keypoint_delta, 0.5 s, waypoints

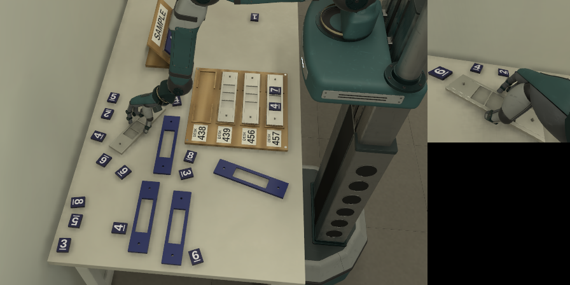R -245 1193 921, -22 92 -33, -83 0 56, 32, tips 15 14 124, 14 77 125, 6 45 63. Base. Camera 1989, 0 81 58, 100 0 0

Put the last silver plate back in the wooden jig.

R474491468542521588556520542t501517497i502483497m500500501 B500500500
